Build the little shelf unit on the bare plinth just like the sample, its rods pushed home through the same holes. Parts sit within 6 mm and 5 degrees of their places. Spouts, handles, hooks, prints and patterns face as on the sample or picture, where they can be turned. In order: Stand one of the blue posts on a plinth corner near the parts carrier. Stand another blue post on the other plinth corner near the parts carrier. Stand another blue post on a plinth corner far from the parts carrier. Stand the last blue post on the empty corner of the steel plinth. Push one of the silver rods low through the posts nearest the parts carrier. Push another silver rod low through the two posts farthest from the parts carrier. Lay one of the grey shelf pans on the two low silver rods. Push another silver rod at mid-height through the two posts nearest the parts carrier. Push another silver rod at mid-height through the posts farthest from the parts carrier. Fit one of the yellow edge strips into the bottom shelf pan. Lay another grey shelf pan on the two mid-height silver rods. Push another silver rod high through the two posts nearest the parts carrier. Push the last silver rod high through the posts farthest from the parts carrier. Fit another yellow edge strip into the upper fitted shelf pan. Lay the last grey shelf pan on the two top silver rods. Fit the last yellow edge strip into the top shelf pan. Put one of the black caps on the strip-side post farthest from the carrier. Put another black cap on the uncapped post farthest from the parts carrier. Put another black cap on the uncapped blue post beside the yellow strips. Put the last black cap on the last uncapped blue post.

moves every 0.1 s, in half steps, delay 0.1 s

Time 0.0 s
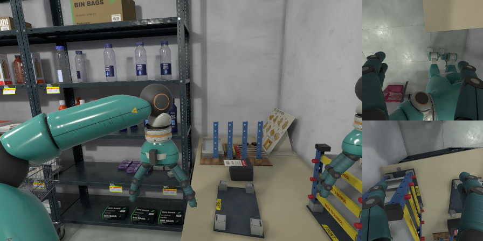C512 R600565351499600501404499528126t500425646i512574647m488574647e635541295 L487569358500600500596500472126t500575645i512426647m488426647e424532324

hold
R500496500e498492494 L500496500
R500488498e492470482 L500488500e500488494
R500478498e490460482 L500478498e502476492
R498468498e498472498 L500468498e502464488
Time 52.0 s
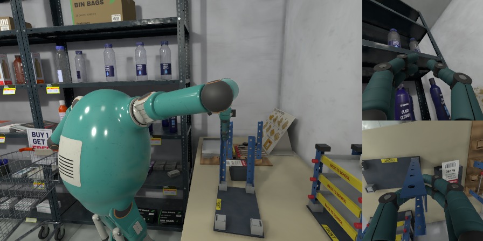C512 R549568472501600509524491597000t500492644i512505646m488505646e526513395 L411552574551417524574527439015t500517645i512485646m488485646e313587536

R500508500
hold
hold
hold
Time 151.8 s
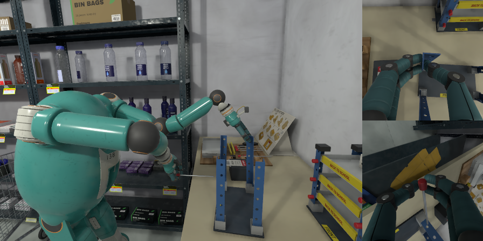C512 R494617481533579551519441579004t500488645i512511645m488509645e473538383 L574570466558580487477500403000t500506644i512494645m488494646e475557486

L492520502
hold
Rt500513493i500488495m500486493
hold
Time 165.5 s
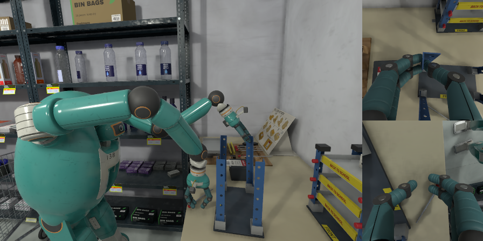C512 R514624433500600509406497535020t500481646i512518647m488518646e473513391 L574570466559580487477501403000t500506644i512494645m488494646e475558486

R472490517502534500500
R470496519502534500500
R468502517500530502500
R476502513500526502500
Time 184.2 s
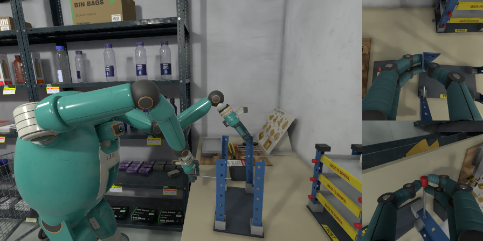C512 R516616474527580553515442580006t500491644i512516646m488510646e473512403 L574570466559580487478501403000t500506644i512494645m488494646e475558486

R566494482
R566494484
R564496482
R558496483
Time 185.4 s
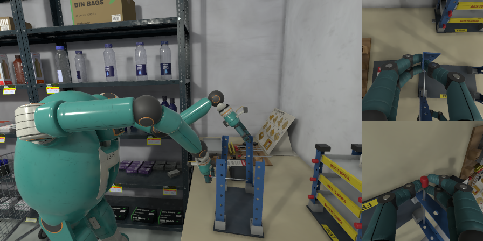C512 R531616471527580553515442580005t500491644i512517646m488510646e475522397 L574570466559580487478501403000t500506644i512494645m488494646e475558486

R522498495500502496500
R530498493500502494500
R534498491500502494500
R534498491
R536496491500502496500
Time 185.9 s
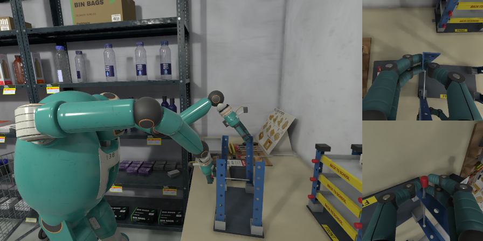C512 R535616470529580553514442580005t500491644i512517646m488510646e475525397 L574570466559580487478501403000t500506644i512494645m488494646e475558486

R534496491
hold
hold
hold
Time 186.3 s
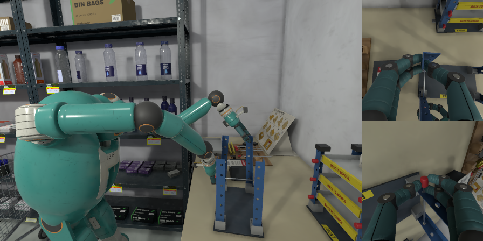C512 R538616469529580553514442580005t500491644i512517646m488510646e475526397 L574570466559580487478501403000t500506644i512494645m488494646e475558486

R510498498t500510495i500492497m500492497
R506498498t500500501i500499500m500499500
R504498498t500498500i500501500m500501500
R500498500t500497500i500503500m500503500
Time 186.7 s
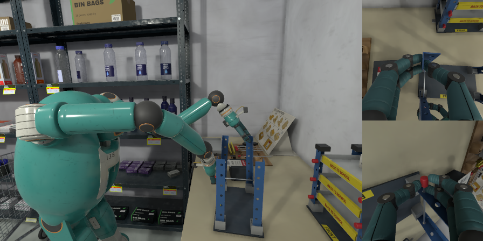C512 R538616469530580553514442580009t500489645i512518646m488511647e475526397 L574570466559580487477501403000t500506644i512494645m488494646e475558486

Rt500497499i500504499m500504499
R496500502t500494500i500505500m500507500
R484500504t500494501i500503501m500506500
R472500509t500495501i500500501
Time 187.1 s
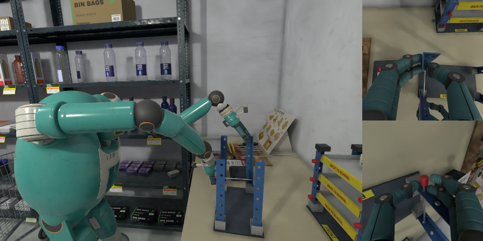C512 R536616469530579553514442580019t500483645i512522646m488517647e475524397 L574570466559580487477501403000t500506644i512494645m488494646e475558486

R474492519t500497501i500497501
R485486526
R501484524
R516488518t500499500
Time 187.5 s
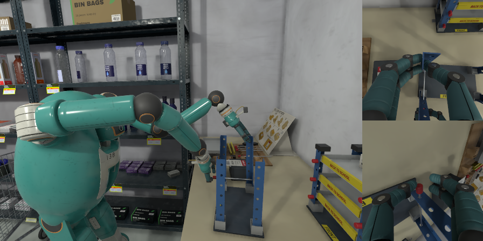C512 R533614474530580552514442580022t500480646i512520647m488519647e474520401 L574570466559580487477501403000t500506644i512494645m488494646e475558486

R528490507
R536494497
R542494493
R542496491t500503499
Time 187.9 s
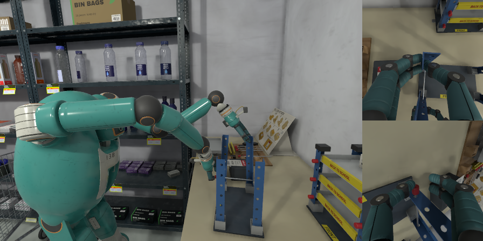C512 R536613474529580552515442580024t500478646i512519647m488519647e474522402 L574570466559580487478501403000t500506644i512494645m488494646e475558486

R532496493
Rt500504499
hold
hold
R512496500t500504500
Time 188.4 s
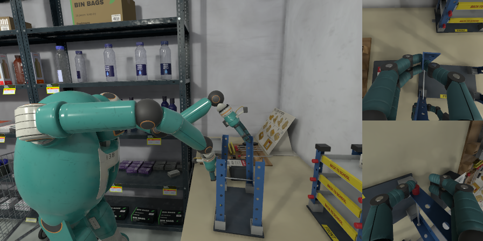C512 R538613474528581552516442580023t500478645i512519647m488519647e475525402 L574570466559580487478501403000t500506644i512494645m488494646e475558486

R500498500
R488504494
R480512489
R478514485
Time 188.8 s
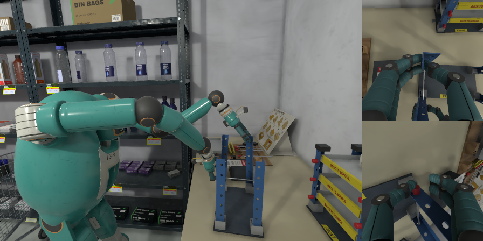C512 R536614473530580552514442580021t500481645i512519647m488519647e475522400 L574570466559580487477501403000t500506644i512494645m488494646e475558486

R484512484t500499500
R492508490t500498500
hold
hold
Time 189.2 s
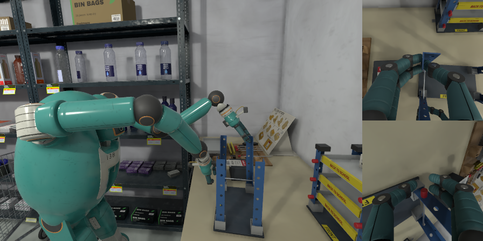C512 R533616470530579553514442580021t500481645i512519647m488519647e475522398 L574570466559580487477501403000t500506644i512494645m488494646e475558486

hold
hold
R502498500
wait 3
L498514502t500488494i500510496m500510496
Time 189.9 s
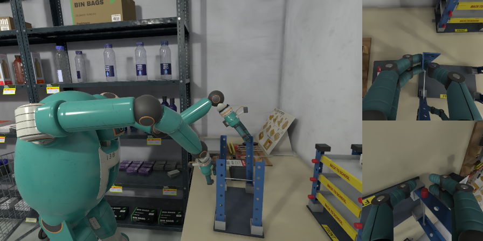C512 R533616470530579553514442580022t500480645i512519647m488519647e475522398 L574570466559580487477501403000t500506644i512494645m488494646e475558486

L500506502t500499500i500501500m500501500
L502500500t500502500i500499500m500499500
L504494500t500503500i500497500m500497500
L504494500t500503499i500496499m500496499
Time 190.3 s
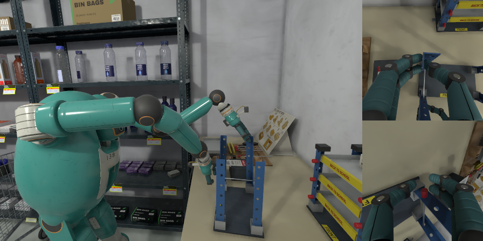C512 R533616470530579553514442580022t500480645i512519647m488519647e475521398 L574569466557581487477500403000t500509645i512492646m488492646e476556486

R500500500 Lt500505500i500495500m500495500
Lt500505500i500495500
Lt500505501i500496501m500497501
hold
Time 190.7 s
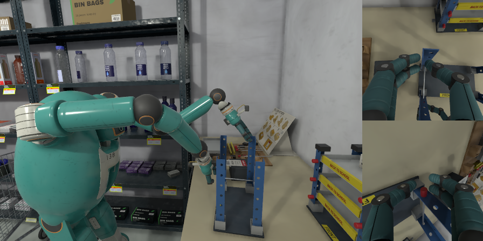C512 R534615470530579553514442580022t500480645i512519647m488519647e475521398 L574568466557581487477500403009t500513645i512487646m488488646e476555486

hold
L500506500m500499500
L500508500
Lm500499500
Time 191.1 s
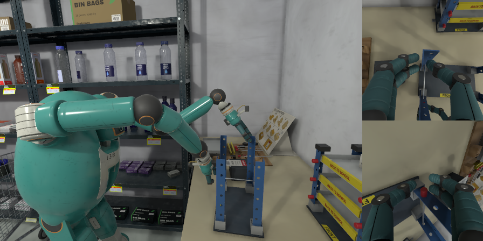C512 R534615470530579553514442580022t500480645i512519647m488519647e475521398 L575569466557581487477500403012t500515645i512486646m488486647e476556486

hold
hold
R482496504 L500484500
R466492509 L500462500500500498500
R460488511 L502444502498502492500
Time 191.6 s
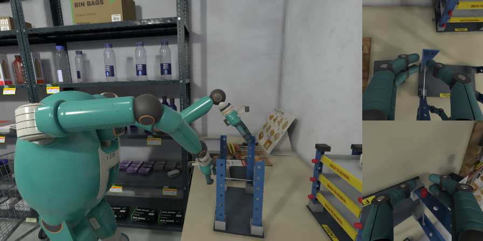C512 R531615471530579553514442580022t500480645i512519647m488519647e474518399 L575567466557581487477501403012t500515645i512486646m488486647e477554486

R462492509 L506444504496506482500
R476496505 L508458510491512462500
L504474514487518446500
L489478520486518438500
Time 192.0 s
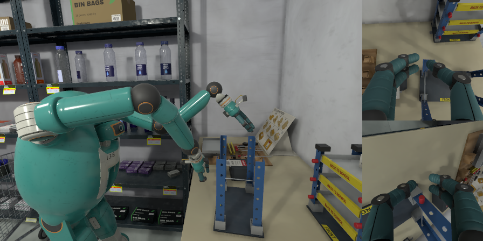C512 R525613472530579553514442580022t500480645i512519647m488519647e473513401 L576556467572567479471501404012t500515645i512486646m488486647e473563487

L471472525488516434500
L451472531488514434500
L431474538488514434500e419610532
L411478544488512434500e405608542
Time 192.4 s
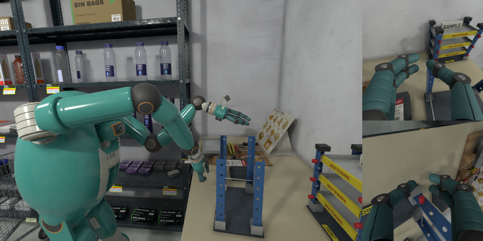C512 R525613472530579553514442580022t500480645i512519647m488519647e473513400 L569549473591525466463510408012t500515645i512486646m488486647e458587491

L393482551488508436500e391602553
L381486551488506440500e384590565
L375494553491506444500e378580583
L373502553491504448500e377566605
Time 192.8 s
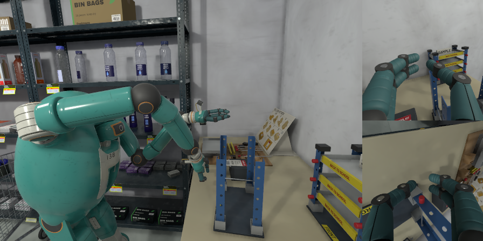C512 R525613472530579553514442580022t500480645i512519647m488519647e473513400 L545544483590480461465521409012t500515645i512486646m488486647e434606504

L379504551491502454500
L407508538493502466500
L437508528495502478500
L453508521496502484500
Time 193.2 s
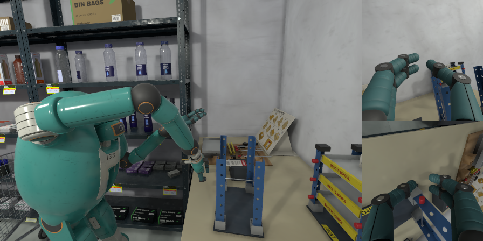C512 R525613472530580553514442580022t500480645i512519647m488519647e474513400 L521543492579453461471527408012t500515645i512486646m488486647e414612529

L456508519496500486500
L457510521498498486500
L437512530497498480500e480424647
L403516540493498470500
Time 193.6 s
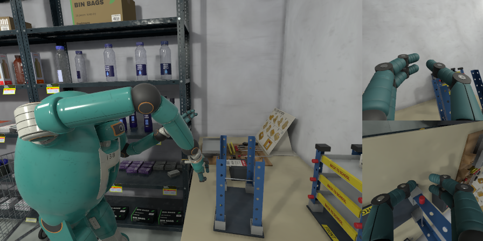C512 R525613472530580553514442580022t500480645i512519647m488519647e474513400 L511545496574444463474528407012t500515645i512486646m488486647e408601559

L377520547491500464500
L373524547493500464500
L381526545493500468500
L393526541493500472500
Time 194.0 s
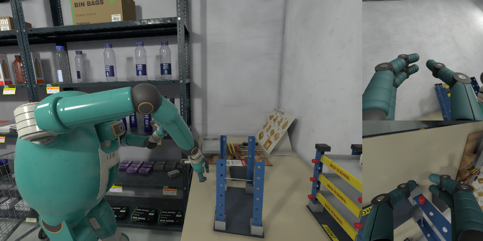C512 R525613472530580553514442580022t500480645i512519647m488519647e474513400 L485549506559426466481528406012t500515645i512486646m488486647e393588575

L419520532493498476500
L445514521496498482500
L470508511
L488504504500500496500
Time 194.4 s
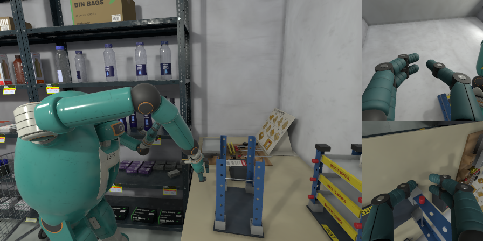C512 R525613472530580553514442580022t500480645i512519647m488519647e474513400 L469553512548418469486527405012t500515645i512486646m488486647e385585576

hold
hold
hold
hold
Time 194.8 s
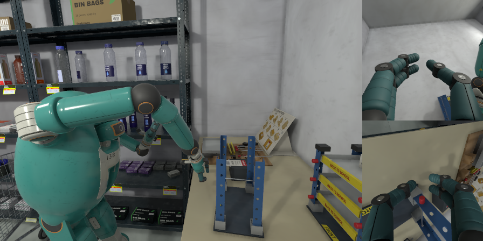C512 R525613472530580553514442580022t500480645i512519647m488519647e473513400 L468553512547417469486527405012t500515645i512486646m488486647e385585576

L500496500
hold
L500498500
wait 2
R498490510502500496500
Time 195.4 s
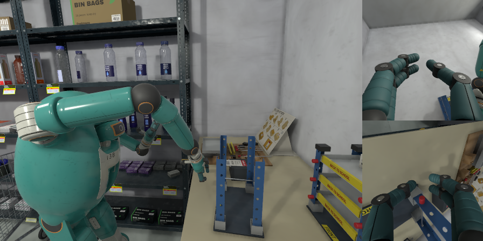C512 R525613472530580553514442580022t500480645i512519647m488519647e473513400 L468553512547417469486527405012t500515645i512486646m488486647e385585576

R499476522506498492500
R497460536508498488500
R495450544510498486500
R495442552514498482500
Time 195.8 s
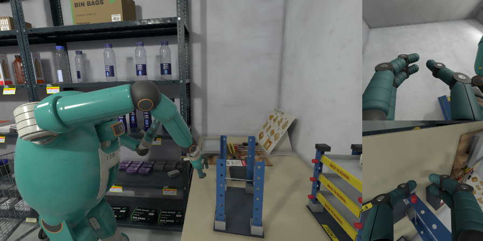C512 R524607478535575556509437577022t500480645i512519647m488519647e472508404 L468553512547417469486527405012t500515645i512486646m488486647e385585576

R495442554514498482500
R495442552514500482500
R495446548512500482500e487470532
R495460536510498486500e489478526
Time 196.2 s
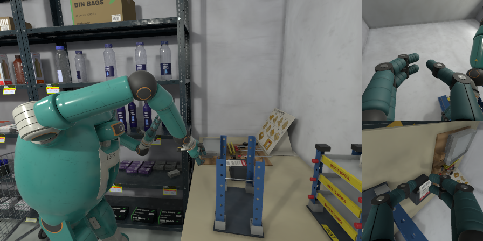C512 R523594489544563564499429571022t500480645i512519647m488519647e469501410 L468553512547417469486527405012t500515645i512486646m488486647e385585576

R499474524506498492500e492488516
R500486512504500496500
hold
hold
